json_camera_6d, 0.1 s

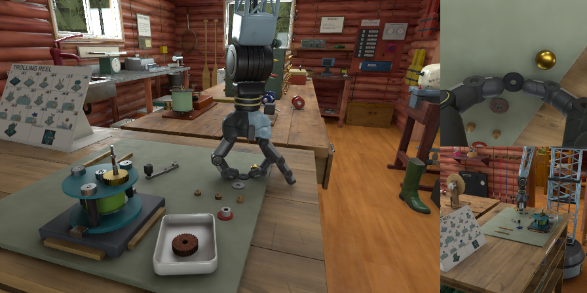R 60 76 670, -1 93 36, 100 -2 8, 23, tips 0 -25 158, 30 115 165, 0 22 160, -30 113 166. Camera 1223, 1 -93 -35
{"arm": {"position": [0.060, 0.076, 0.670], "rotation": [-0.079, -0.359, 0.930, 0.997, -0.018, 0.078], "gripper": 0.023, "thumb": [0.000, -0.025, 0.158], "index": [0.030, 0.115, 0.165], "middle": [0.000, 0.022, 0.160], "ring": [-0.030, 0.113, 0.166]}}

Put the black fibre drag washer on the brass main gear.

{"arm": {"position": [0.059, 0.076, 0.670], "rotation": [-0.079, -0.359, 0.930, 0.997, -0.018, 0.078], "gripper": 0.008, "thumb": [0.000, -0.022, 0.157], "index": [0.030, 0.109, 0.169], "middle": [0.000, 0.018, 0.158], "ring": [-0.030, 0.107, 0.170]}}
